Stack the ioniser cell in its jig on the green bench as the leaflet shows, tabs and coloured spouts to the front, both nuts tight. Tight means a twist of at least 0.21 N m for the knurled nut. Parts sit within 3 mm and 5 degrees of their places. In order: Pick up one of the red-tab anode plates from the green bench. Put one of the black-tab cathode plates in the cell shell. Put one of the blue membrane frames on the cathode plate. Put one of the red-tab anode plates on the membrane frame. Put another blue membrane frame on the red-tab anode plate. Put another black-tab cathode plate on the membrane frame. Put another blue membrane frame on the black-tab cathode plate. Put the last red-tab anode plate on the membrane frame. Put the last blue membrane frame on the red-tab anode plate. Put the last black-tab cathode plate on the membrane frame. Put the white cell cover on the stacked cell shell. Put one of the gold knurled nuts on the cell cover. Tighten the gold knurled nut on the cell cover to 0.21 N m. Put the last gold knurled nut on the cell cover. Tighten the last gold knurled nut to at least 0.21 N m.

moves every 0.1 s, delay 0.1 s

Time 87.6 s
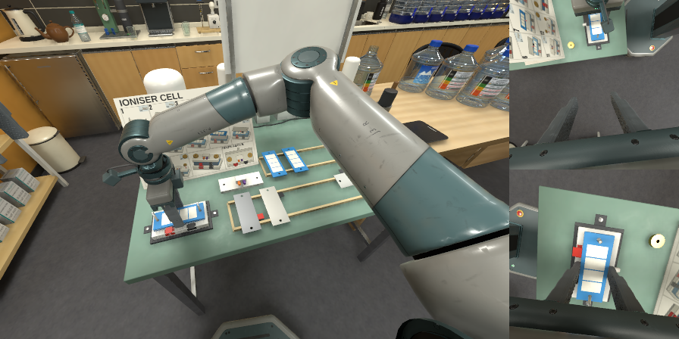C545 R440624325500600500472500596055e521534341 L382556318500600500529500404066e339516251

hold
R501499499
R502491500500502500500
R503480500500505500500
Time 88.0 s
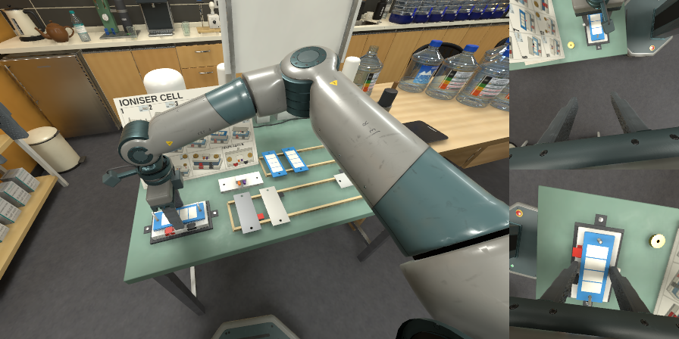C546 R440624325500600501472499596065e521534341 L382556318500600500529500404066e339516251

R511467502499516500500
R522458505498529500500e524468500
R540461510497541500500e542469504
R555471514497547500500e557472506
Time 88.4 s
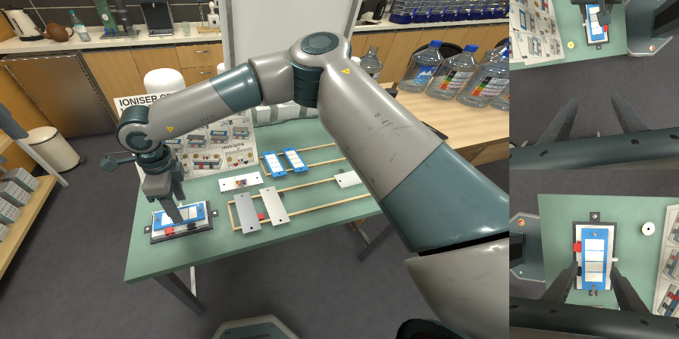C545 R444615326500600500489500599065e524529341 L382556318500600500529500404066e339516251

R566484518497548501500e568482508
R572494520497546501500e574489507
R574500520497544501500e576492504
R574502520497543501500
